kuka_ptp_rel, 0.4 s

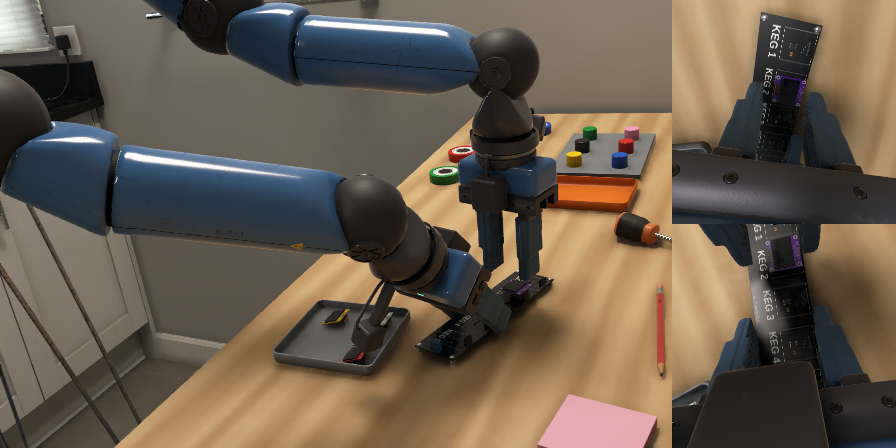R joints -24 31 41 36 -44 -59, 612 124 19, 31 58 -75, 89 -46 0, 49. L joints -4 40 42 0 -82 -113, 647 179 51, -1 0 -100, 90 -44 -1, 35. Torso joints 796. Camera 734 -580 433, -33 86 -38, 94 30 -14

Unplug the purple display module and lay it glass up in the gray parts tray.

R: PTP_REL {A1 0.02, A2 0.21, A3 -0.43, A4 0.14, A5 0.15, A6 -0.19}
R: GRIP(39.2)
L: PTP_REL {A1 0.10, A2 2.36, A3 -5.66, A4 0.12, A5 3.17, A6 -0.36}
